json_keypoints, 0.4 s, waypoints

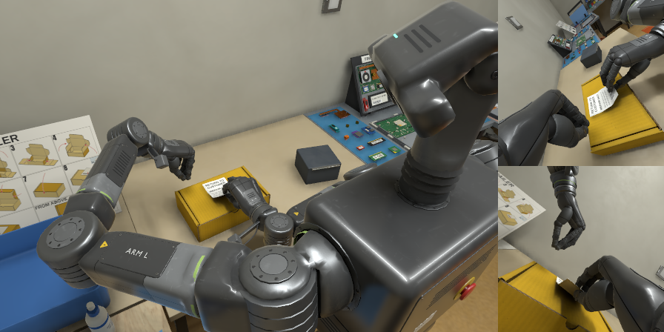R 459 45 885, 75 -2 -66, 66 0 75, 0, tips 15 42 124, 21 54 125, 4 53 124, -12 50 121, -27 52 109. L 542 133 933, 2 -10 -99, -15 98 -11, 0, tips 14 -39 124, 21 -48 125, 4 -49 125, -12 -51 122, -28 -53 109. Base. Camera -134 380 1566, 63 -43 -65, -54 -84 2
{"right": {"points": [368.6, 47.3, 964.2, 452.5, 45.3, 877.8, 465.6, 45.2, 892.9], "thumb": [15.1, 41.5, 123.7], "index": [20.8, 54.0, 125.0], "middle": [3.7, 53.0, 124.5], "ring": [-12.3, 50.4, 121.0], "little": [-27.2, 52.2, 109.4]}, "left": {"points": [539.2, 145.4, 1052.0, 540.0, 142.8, 931.6, 543.1, 123.1, 933.7], "thumb": [13.6, -39.1, 123.7], "index": [21.1, -48.5, 124.9], "middle": [3.6, -49.2, 125.3], "ring": [-12.5, -51.0, 121.8], "little": [-27.8, -52.7, 109.3]}, "base": [0.0, 0.0, 0.000]}

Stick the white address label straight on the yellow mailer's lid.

{"right": {"points": [369.2, 44.5, 964.2, 452.9, 42.6, 877.7, 466.4, 42.5, 893.1], "thumb": [14.1, 46.5, 121.7], "index": [20.5, 51.4, 124.0], "middle": [3.9, 50.8, 123.4], "ring": [-12.5, 49.5, 121.2], "little": [-27.3, 52.5, 109.4]}, "left": {"points": [539.1, 145.0, 1052.2, 540.1, 142.7, 931.8, 543.2, 122.7, 933.9], "thumb": [14.7, -43.5, 123.5], "index": [21.3, -49.7, 124.4], "middle": [3.6, -48.8, 125.2], "ring": [-12.5, -50.4, 121.8], "little": [-27.6, -53.4, 109.7]}, "base": [-0.1, 0.1, 0.000]}
